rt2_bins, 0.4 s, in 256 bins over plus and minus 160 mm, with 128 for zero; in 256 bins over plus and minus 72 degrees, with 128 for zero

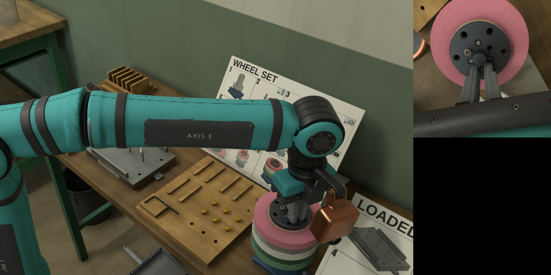R 359 -533 1008, 0 -1 -100, 76 -65 1, 9. Base. Camera -211 -608 1644, 70 34 -62, 44 -90 0

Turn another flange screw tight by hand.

0 128 131 128 128 128 73 237 128 128 128
